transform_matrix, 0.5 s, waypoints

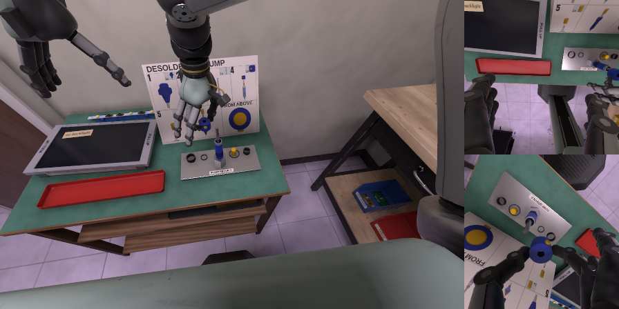R 500 29 232, 0 1 -100, -70 71 1, 28, tips 0 -25 145, 23 80 144, 0 21 146, -23 78 145. L 498 257 371, 0 0 -100, 0 -100 0, 126, tips 0 76 145, 23 -74 147, 0 -74 147, -23 -74 147. Camera 127 -7 580, 58 -7 -81, -11 -99 0
right matrix: -0.715 -0.699 -0.001 0.500 -0.699 0.715 0.013 0.029 -0.009 0.010 -1.000 0.232; gripper: 0.028; thumb: 0.000 -0.025 0.145; index: 0.023 0.080 0.144; middle: 0.000 0.021 0.146; ring: -0.023 0.078 0.145
left matrix: 1.000 0.001 -0.003 0.498 0.001 -1.000 -0.001 0.257 -0.003 0.001 -1.000 0.371; gripper: 0.126; thumb: 0.000 0.076 0.145; index: 0.023 -0.074 0.147; middle: 0.000 -0.074 0.147; ring: -0.023 -0.074 0.147

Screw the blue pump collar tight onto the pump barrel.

right matrix: -0.725 -0.689 -0.008 0.506 -0.689 0.725 0.006 0.002 0.001 0.010 -1.000 0.245; gripper: 0.013; thumb: 0.000 -0.017 0.143; index: 0.023 0.079 0.144; middle: 0.000 0.010 0.143
left matrix: 1.000 0.000 -0.001 0.498 0.000 -1.000 0.000 0.257 -0.001 0.000 -1.000 0.371
